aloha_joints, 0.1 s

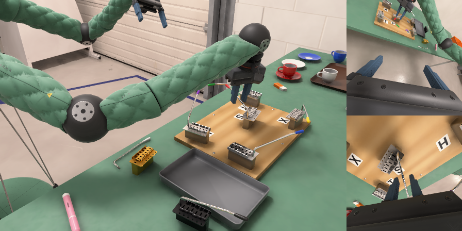R joints 64 30 -40 65 -118 106 103, 986 -333 79, -2 17 -98, -99 -15 0, 28. L joints 52 33 -34 110 -92 79 3, 764 59 244, 13 -78 -61, -84 -41 35, 110. Torso joints 612. Camera 606 -1135 529, 17 84 -51, 98 -20 0
[0.905, 0.584, -0.594, 1.928, -1.610, 1.382, 0.060, 1.00, 1.109, 0.519, -0.705, 1.126, -2.054, 1.850, 1.792, 0.25, 0.612]

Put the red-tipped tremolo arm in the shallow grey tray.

[0.905, 0.584, -0.594, 1.928, -1.610, 1.383, 0.060, 1.00, 1.109, 0.518, -0.705, 1.127, -2.054, 1.851, 1.793, 0.00, 0.612]
